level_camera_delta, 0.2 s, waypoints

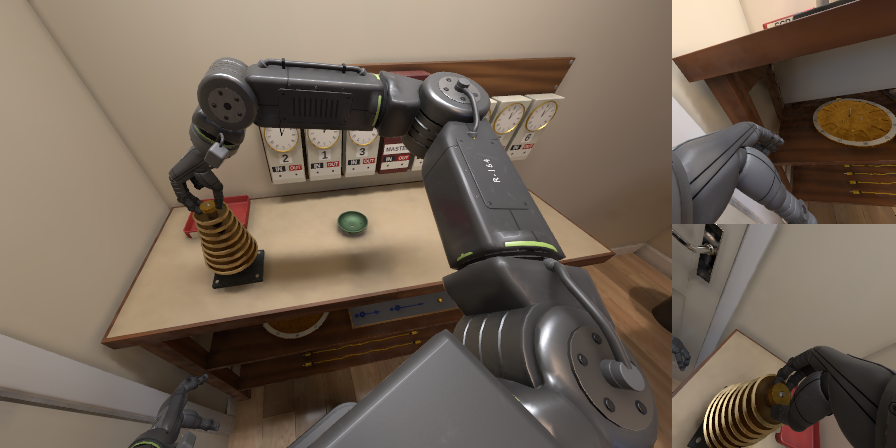R -231 260 313, 1 100 0, -100 1 1, 18, tips 8 23 104, 22 53 105, 4 55 105, -8 35 48, -18 34 43. L -272 606 78, 35 90 25, 60 -1 -80, 81, tips 13 10 103, 18 -89 104, 3 -89 105, -11 -90 102, -24 -88 86. Base. Head -33 44. Camera 1311, 0 70 72, 100 0 0

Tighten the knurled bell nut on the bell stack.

R500499501501529501485t511531486i496483493m501483492r500501499l500500500 L500500500 B500500500
